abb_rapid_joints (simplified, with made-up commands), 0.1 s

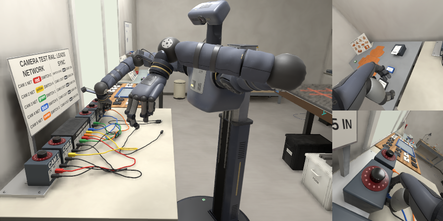R joints 93 53 -120 87 -112 93 -26, 522 -461 53, 11 -7 -99, -39 -92 2, 13, tips 12 34 123, 25 62 125, 11 63 126, -10 43 56, -22 42 51. L joints 130 72 -114 120 -109 87 -98, 496 361 300, 5 -6 -100, -82 -58 0, 33, tips 15 -22 124, 23 -71 125, 6 -71 125, -10 -40 66, -22 -39 59. Torso joints 679. Base. Camera 663 994 544, -34 -89 -31, -93 36 1
T_ROB_R: MoveAbsJ [93.4,52.9,-119.8,87.1,-112.1,92.9,-26.4], v10, fine, tool0;
T_ROB_R: g_MoveTo 13.1;
T_ROB_R: Set_thumb [12.2,34.2,123.5];
T_ROB_R: Set_index [24.6,62.0,125.2];
T_ROB_R: Set_middle [11.2,62.5,125.6];
T_ROB_R: Set_ring [-10.2,43.0,55.8];
T_ROB_R: Set_little [-21.9,41.7,51.0];
T_ROB_L: MoveAbsJ [129.9,72.1,-113.5,119.8,-108.8,87.1,-98.4], v10, fine, tool0;
T_ROB_L: g_MoveTo 33.5;
T_ROB_L: Set_thumb [14.9,-22.4,124.2];
T_ROB_L: Set_index [23.3,-70.8,125.0];
T_ROB_L: Set_middle [6.1,-71.0,125.4];
T_ROB_L: Set_ring [-9.8,-40.0,66.0];
T_ROB_L: Set_little [-21.5,-39.5,59.3];
Set_torso [679.2];
Set_base [0.0,0.0,0.0];

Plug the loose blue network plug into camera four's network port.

T_ROB_R: MoveAbsJ [95.4,54.3,-119.4,89.2,-111.9,94.8,-27.1], v100, fine, tool0;
T_ROB_R: g_MoveTo 24.9;
T_ROB_R: Set_thumb [13.2,25.1,123.5];
T_ROB_R: Set_index [24.6,71.0,125.2];
T_ROB_R: Set_middle [11.2,70.5,124.6];
T_ROB_R: Set_ring [-10.2,41.0,57.8];
T_ROB_R: Set_little [-21.9,40.7,53.0];
T_ROB_L: MoveAbsJ [129.8,71.8,-113.5,119.8,-108.8,87.1,-98.1], v20, fine, tool0;
T_ROB_L: Set_thumb [15.1,-22.5,124.8];
T_ROB_L: Set_index [23.5,-70.2,125.2];
T_ROB_L: Set_middle [6.5,-70.9,125.2];
T_ROB_L: Set_ring [-9.9,-40.1,65.6];
T_ROB_L: Set_little [-21.0,-39.6,58.4];
Set_base [-0.1,0.0,0.0];
